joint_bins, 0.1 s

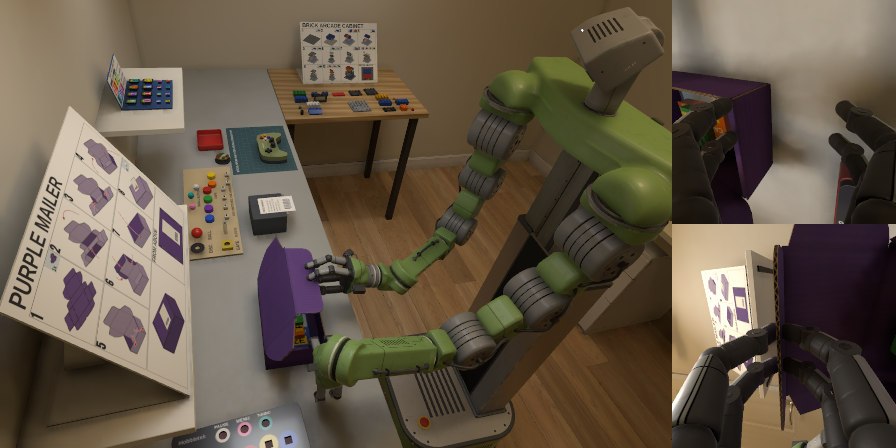R joints -35 -14 16 96 73 41 80, 582 -23 972, 98 -1 18, 18 -1 -98, 0, tips 19 -9 146, 18 4 145, -18 3 145, -18 -9 146. L joints 7 22 21 68 147 147 32, 577 158 844, 0 -42 -91, 2 91 -42, 95, tips 18 55 147, 18 -56 147, -18 -55 146, -18 55 147. Torso joints 663. Base. Camera 752 623 1767, -23 -70 -68, -97 22 11

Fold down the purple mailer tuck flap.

128 130 126 126 125 128 132 0 128 121 131 128 136 132 128 136 132 128 118 133 128 128 128 128 128 128 128 163 128 128 128 128 128 128 128 128 128 128 128 128 128 128 128 128
